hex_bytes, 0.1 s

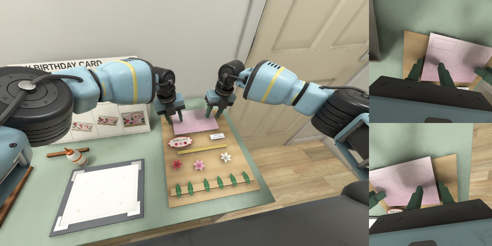R 129 452 439, -16 99 -4, 97 17 17, 40. L -40 451 408, 17 98 2, 97 -17 17, 40. Base. Head -10 49. Camera 479, 0 76 65, 100 0 0

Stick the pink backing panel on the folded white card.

7F87F7812800800800A277FB80C811800800800A38800800800800800
